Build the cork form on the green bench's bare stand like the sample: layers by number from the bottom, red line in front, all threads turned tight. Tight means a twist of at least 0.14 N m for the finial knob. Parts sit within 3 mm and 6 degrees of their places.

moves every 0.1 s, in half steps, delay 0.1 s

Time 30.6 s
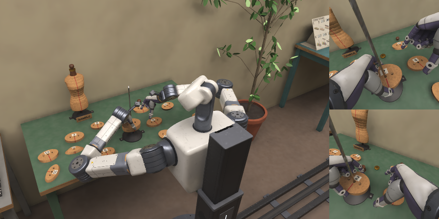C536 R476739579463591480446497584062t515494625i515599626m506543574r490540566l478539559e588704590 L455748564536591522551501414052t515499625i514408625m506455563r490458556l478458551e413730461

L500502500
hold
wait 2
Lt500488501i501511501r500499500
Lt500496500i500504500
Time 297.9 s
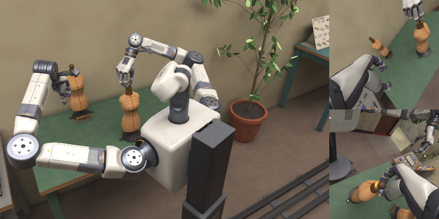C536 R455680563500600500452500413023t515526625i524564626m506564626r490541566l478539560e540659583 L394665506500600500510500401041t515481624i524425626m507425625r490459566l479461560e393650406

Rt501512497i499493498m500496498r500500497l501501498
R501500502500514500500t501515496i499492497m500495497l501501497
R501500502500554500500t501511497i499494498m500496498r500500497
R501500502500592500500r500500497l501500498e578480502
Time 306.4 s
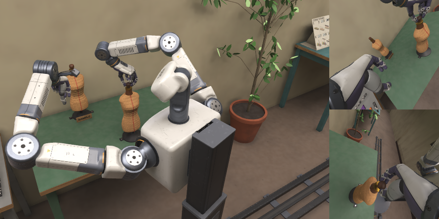C536 R455680563500600500599500515019t511529624i524563625m506563625r490543556l478542551e509620548 L394665506500600500510500401041t515481624i524425626m507425625r490459566l479461560e393649406

Rt512516496i498490497
R500500503
hold
Rt508510497i498493498m500497499
R501502504498494501500t500503500i499498500m500499500
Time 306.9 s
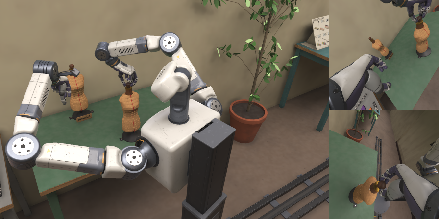C536 R455680563500600500599500515019t516529624i525564625m506563625r490543556l478542551e509620548 L394665506500600500510500401041t515481624i524425626m507425625r490459566l479461560e393649406

R501502504498478501500t495499499i500502500m500501500
R500502503500446500500t495497500i500504500m500504500
R500502503500420500500t497497500i501504500e534478501
R500502500500404500500t498498500
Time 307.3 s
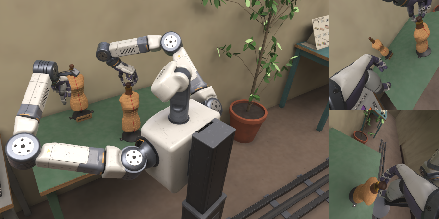C536 R455681564500600500592500539025t512526624i524566626m506566625r490543556l478542551e513618549 L394666506500600500510500401041t515481624i524425626m507425625r490459566l479461560e393650406

R502498499501402502500
R500498497501402502500t501500500i500502500r500499502l500499501e565482520
R500500500500414500500t502500500i499501500m500501500r500499504l500498504
R500500500500448500500l501497504
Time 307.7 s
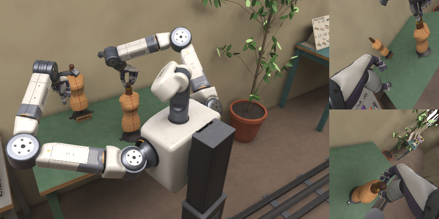C536 R455680563500600500547500588029t512524624i525569626m506568625r490542557l478541551e525614553 L394665506500600500510500401041t515481624i524425626m507425625r490459566l479461560e393650406

R500500500500482500500t502500500r500499506l501499505
hold
Rr500499504l500500503
Rt501503500i500496499m501499500r500500503l500499503
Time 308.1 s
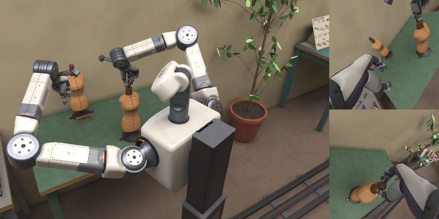C536 R455680563500600500533500594029t514524624i524569626m506569625r490541564l478540557e527614554 L393666506500600500510500401041t515481624i524425626m507425625r490459566l479461560e393650406

Rt501511500i500494499m501490500
R500500500i500494500
Rt500499500m500495500r500500501
Rt500503499i499500500
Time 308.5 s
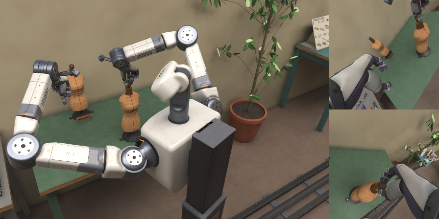C536 R455680563500600500533500594022t515527625i524564626m507564626r490541566l478539559e527614554 L394665506500600500510500401041t515481624i524425626m507425625r490459566l479461560e393649406

R500502500t501519494i498494498m499491496r500500499l501501499
Rt503533489i498488496m499486494r500500497l501501497
Rt504539483i498485494m499482491
Rt504536484r500500497l501500497
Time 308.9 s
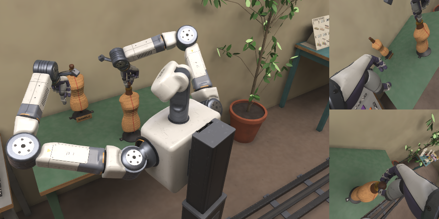C536 R455680563500600500533500594019t515529625i524563625m506564626r490541564l479539558e527614554 L394665506500600500510500401041t515481624i524425626m507425625r490459566l479461560e393649406

Rt502527490i498488496m499486494r500500497l501500498
Rt502529489m499485493l500500498
R498500501500508500500t502526490i498489496m499486494r500500497l500500498
R500500500500520500500l500500498
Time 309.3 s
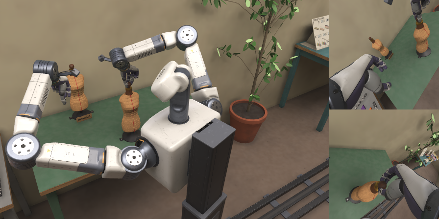C536 R455680563500600500535500594019t515529625i524563625m507564626r490540561l479540555e526614553 L394665506500600500510500401041t515481624i524425626m507425625r490459566l479461560e393649406

R498500501500528500500r500501497l500501498
R500500500500530500500t503528490r500501497l500501498
R501500502500530500500t505531488i498488496m499484493e480498488
R503500500500530500500t507534486i498487496m499482492r500501498l500501499
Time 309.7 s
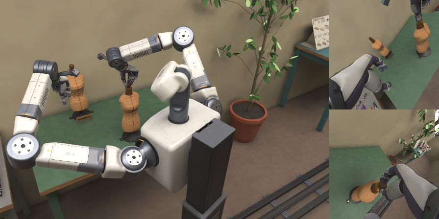C536 R455680563500600500553500585019t511529624i524562624m507564626r490541557l478541552e522615552 L393666506500600500510500401041t515481624i524425626m507425625r490459566l479461560e393649406

R502500499500530500500t509536484i498486495m499481491l500501499
R503500500500530500500i497486495r500501499
R503500500500530500500t511536485m498480491r500501499
R502500499500530500500t513535485m497479490
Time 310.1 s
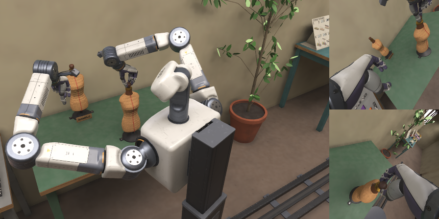C536 R455681563500600500571500571018t508530624i524561624m508564626r490542556l478541551e518615550 L393666506500600500510500401041t515481624i524425626m507425625r490459566l479461560e393649406

R503500498500526500500
R503500498500518500500t515535484
R503500498498512501500
R503498498498512501500
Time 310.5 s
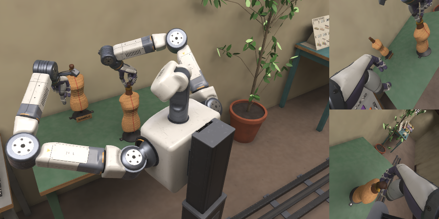C536 R455681563500600500578500563017t509530624i524561625m506564626r490543556l478541551e516616550 L393666506500600500510500401041t515481624i524425626m507425625r490459566l479461560e393649406

R502500499500498500500t515535484
hold
hold
Rt515535484i497485494
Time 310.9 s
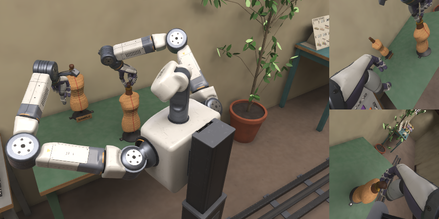C536 R455681563500600500577500564018t510530624i524562625m506564626r490543556l478541551e516616550 L394665506500600500510500401041t515481624i524425626m507425625r490459566l479461560e393649406

hold
Rt512526491i498489496m499485494
Rt503508498i499497499m500495498
R500498500t500499500i500502500m500501500
Rt500497500i499504500m500503500
Rt501494500i499506500m500505500r500500501
Rt504482499i501519500m500517499r500497503l501498503
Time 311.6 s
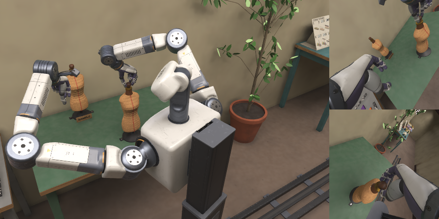C536 R455680563500600500577500564025t510526624i524566625m506568626r490543556l478541551e516616550 L394665506500600500510500401041t515481624i524425626m507425625r490459566l479461560e393649406

Rt504482500i500519500r500498506l501498505
Rt504488500i499512500m500511499r500499504l500499504
Rt502497500r500500503l500500502
Rr500500502l500500502
